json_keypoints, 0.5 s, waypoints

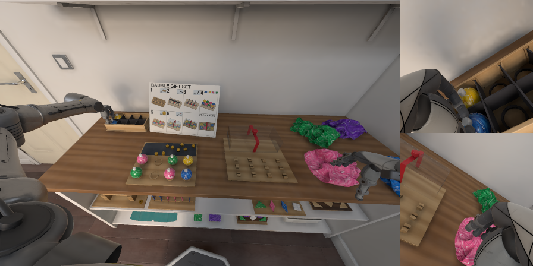R 478 -400 959, 0 0 -100, 100 0 0, 104, tips 9 -10 133, 25 112 135, 6 113 135, -11 113 131. L 665 736 855, 4 -2 -100, -95 -30 -3, 4, tips 17 -37 122, 19 -66 124, 7 -48 68, -11 -46 61. Base. Head 14 42. Camera 135 21 1371, 72 18 -67, 24 -97 0
{"right": {"points": [477.8, -399.7, 1078.7, 415.7, -400.0, 958.8, 539.4, -399.9, 958.5], "thumb": [8.8, -10.0, 133.1], "index": [24.9, 112.3, 134.9], "middle": [6.5, 112.7, 135.3], "ring": [-11.4, 113.1, 131.3]}, "left": {"points": [660.5, 737.9, 975.1, 653.9, 732.0, 854.9, 676.4, 739.1, 855.6], "thumb": [17.5, -37.3, 122.2], "index": [18.8, -66.0, 123.6], "middle": [7.2, -48.0, 68.1], "ring": [-10.8, -45.6, 60.6]}, "base": [0.0, 0.0, 0.000], "head": [0.244, 0.733]}

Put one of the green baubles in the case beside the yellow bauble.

{"right": {"points": [477.9, -399.4, 1078.8, 415.8, -399.7, 959.0, 539.5, -399.6, 958.7], "thumb": [8.8, -9.9, 133.1], "index": [24.9, 112.2, 134.9], "ring": [-11.4, 113.0, 131.4]}, "left": {"points": [657.6, 733.7, 991.1, 646.9, 727.0, 870.7, 678.5, 735.1, 871.9], "thumb": [16.6, -30.6, 122.2], "index": [17.7, -71.4, 123.6], "middle": [6.2, -47.0, 79.3], "ring": [-10.7, -43.1, 71.1]}, "base": [0.0, -0.1, 0.000]}
